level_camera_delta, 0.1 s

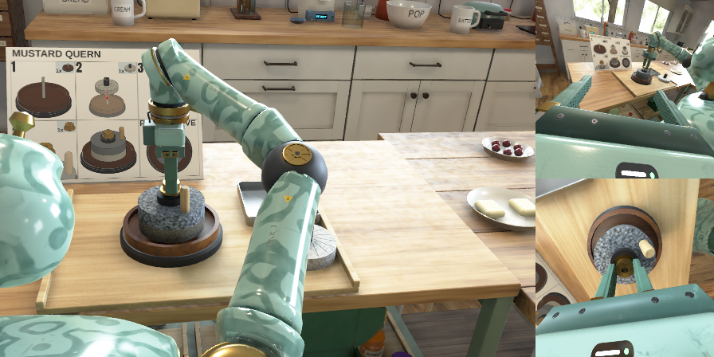R -143 466 870, 0 100 0, 15 0 -99, 29. L -547 324 387, 38 7 92, 92 4 -38, 110. Base. Camera 1457, 3 46 89, 100 -6 0

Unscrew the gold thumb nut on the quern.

R499500500500446500471 L500500500 B500500500
